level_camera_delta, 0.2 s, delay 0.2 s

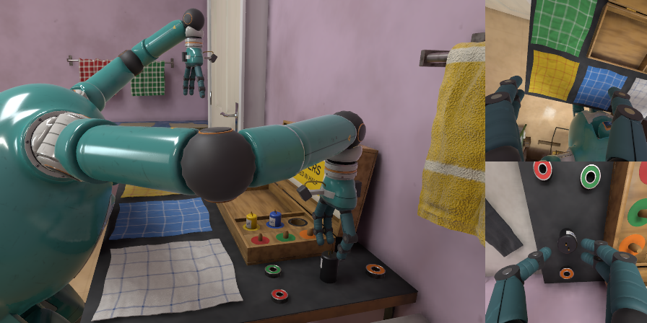R 189 332 615, 0 100 1, -26 -1 97, 45, tips 0 -32 145, 12 31 147, -12 31 146. L -165 66 1193, 0 100 0, 45 0 -89, 126, tips 0 75 145, 12 -74 147, -12 -74 147. Base. Camera 413, 0 25 97, 100 -2 0

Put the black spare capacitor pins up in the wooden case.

R500520500500500500502t500498500i500502500m500501500 L500500500 B500500500
